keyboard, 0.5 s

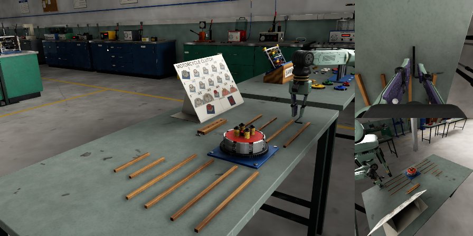R 536 433 1320, 0 100 -1, 79 -1 -61, 18. Base. Camera 468, -1 31 95, 100 4 0

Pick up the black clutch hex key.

> d1 f20 w2
